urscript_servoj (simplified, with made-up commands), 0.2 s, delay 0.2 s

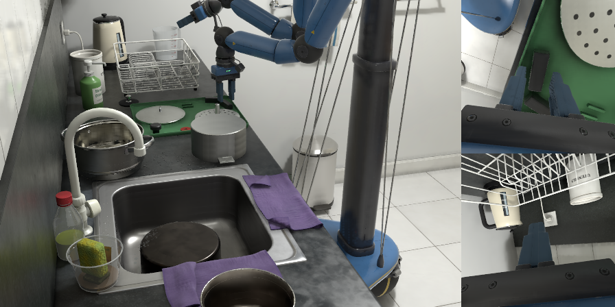R joints 29 -6 125 1 -57 -1, 510 -448 1151, 78 -41 -47, 47 88 0, 0. L joints -45 18 79 0 -97 -32, 408 -113 943, 0 0 -100, 98 22 0, 36. Torso joints 836. Base. Camera 860 1779 1630, -22 -88 -43, -97 24 -1
right: servoj([0.4991, -0.1122, 2.1896, 0.0105, -0.9984, -0.0139])
right: rq_move(255)
left: servoj([-0.7868, 0.3099, 1.3782, -0.0010, -1.6925, -0.5637])
left: rq_move(159)
set_torso([0.836])
set_base([0.000, 0.000, 0.0000])

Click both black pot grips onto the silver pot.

right: rq_move(254)
left: servoj([-0.7864, 0.3122, 1.3313, -0.0009, -1.6478, -0.5487])
left: rq_move(255)
set_base([0.000, 0.000, -0.0002])
